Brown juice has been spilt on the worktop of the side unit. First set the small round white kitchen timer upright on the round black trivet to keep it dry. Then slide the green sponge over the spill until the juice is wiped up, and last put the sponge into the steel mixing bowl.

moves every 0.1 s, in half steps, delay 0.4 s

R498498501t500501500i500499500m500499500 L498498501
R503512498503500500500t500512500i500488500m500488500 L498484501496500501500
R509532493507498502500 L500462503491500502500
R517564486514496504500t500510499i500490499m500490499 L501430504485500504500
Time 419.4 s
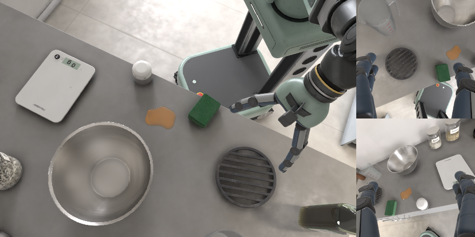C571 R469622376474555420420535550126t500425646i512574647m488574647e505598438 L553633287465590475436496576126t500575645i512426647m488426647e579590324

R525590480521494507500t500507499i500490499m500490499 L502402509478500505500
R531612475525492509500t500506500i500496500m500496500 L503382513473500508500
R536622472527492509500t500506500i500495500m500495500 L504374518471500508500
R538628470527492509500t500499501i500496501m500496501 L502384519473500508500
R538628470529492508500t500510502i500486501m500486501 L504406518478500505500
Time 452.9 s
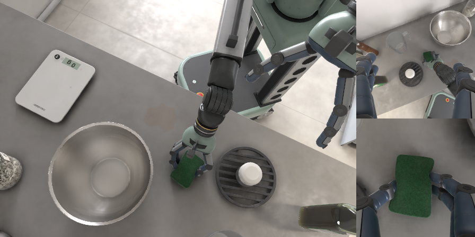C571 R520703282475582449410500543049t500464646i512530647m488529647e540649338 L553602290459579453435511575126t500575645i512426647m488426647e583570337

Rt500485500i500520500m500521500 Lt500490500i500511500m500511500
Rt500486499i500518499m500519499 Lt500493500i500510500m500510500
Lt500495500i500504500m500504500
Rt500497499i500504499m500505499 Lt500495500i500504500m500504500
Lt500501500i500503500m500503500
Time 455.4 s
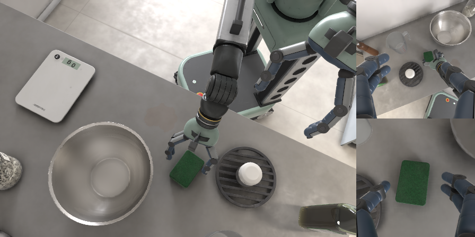C571 R520690285475582449410500543088t500447645i512552647m488552646e541641340 L553602290459579453435511575089t500554646i512448647m488448647e583570337

R428486625500508500500 L442626469506488501500
R427488627500510500500 L439626464506488501500
R427488627500510500500 L439628464506488501500
R428488625500510500500 L439630471506486501500
R428486625500508500500 L440634479507486502500
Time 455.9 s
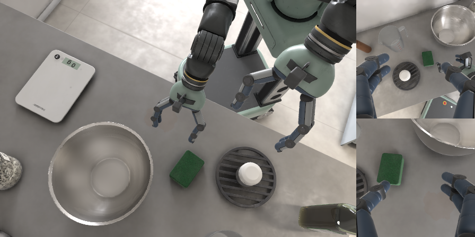C571 R511680304474582449411500545088t500447645i512552647m488552646e534630359 L547618288462580453431509572089t500554646i512448647m488448647e577583336

R428486625500508500500 L442636487507486502500
R428488625500510500500 L447638494507486502500
R427488627500510500500 L451638503506486501500
R428488625502510499500 L456640509506486501500
R430488624503508500500 L461638515506488501500
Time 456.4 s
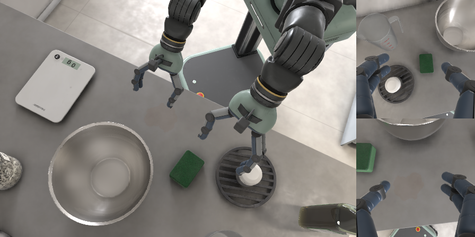C571 R495678331471582450414500551088t500447645i512552647m488552646e525628382 L534647281465582454424505565089t500554646i512448647m488448647e567602331

R433488619501508502500 L466634522507488502500
R442490601501508502500 L475614520504490502500
R455492579 L482588519
R472494548500504500500 L491554512
hold
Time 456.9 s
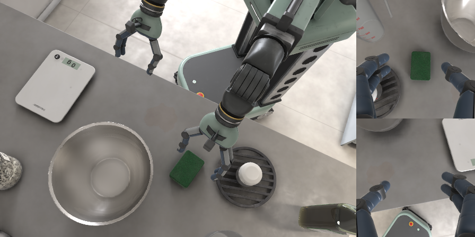C571 R480676356468582453417500556088t500447645i512552647m488552646e516627403 L525675281469584455419501558089t500554646i512448647m488448647e558623330

R495498509
hold
hold
L493520495502504499500t500496500i500504500m500504500
L490542490502506499500
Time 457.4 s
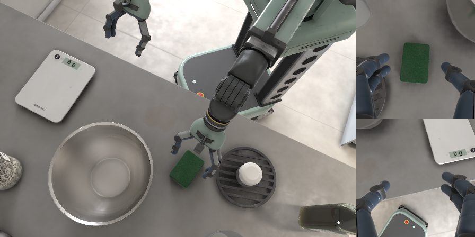C571 R473674368466582453419500559088t500447645i512552647m488552646e511626415 L523689284470584455416500555089t500554646i512448647m488448647e554636333

L487558487500508500500t500498500i500499500m500499500
L490562490t500493500i500502500m500502500
L495556494500504500500t500499500
L498544497t500494500i500507500m500507500
L499528498t500503500i500500499m500500499
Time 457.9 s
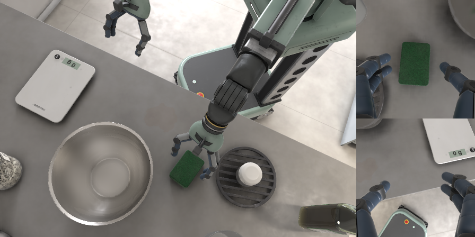C571 R473674368466582454419500559088t500447645i512552647m488552646e511626415 L522693283470584456418500557083t500550646i512451647m488451647e554638332

L498512501t500494500i500505500m500505500
Lt500503500i500498500m500498500
hold
hold
Lt500489500i500512500m500512500
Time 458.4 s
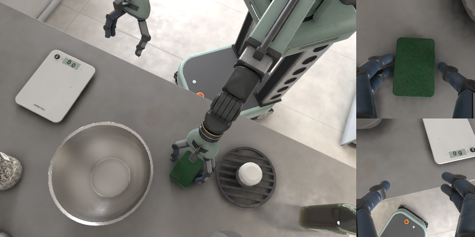C571 R473674368466582454419500559088t500447645i512552647m488552646e511626415 L521703282469584456419500558077t500547646i512453647m488453647e553646329

Li500512500m500512500
Lt500489500i500512500m500512500
Lt500497499i500503499m500503499
Lt500484497i500512498m500513498
Lt500471492i500522495m500522495
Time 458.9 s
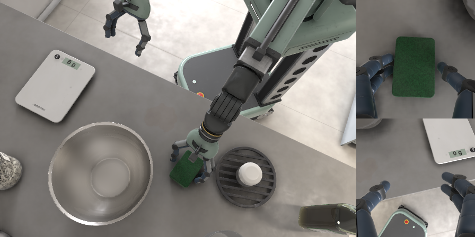C571 R473674368466582454419500559088t500447645i512552647m488552646e511626415 L521703282468584456419500558075t500546646i512455647m488455647e553647329

Lt500466488i500527493m500527493
Lt500474491i500522494m500522494
L500486500t500485496i500514497m500515497
L498462501t500494499i500508499m500508499
L496430501500502500500t500498501i500504501m500505501
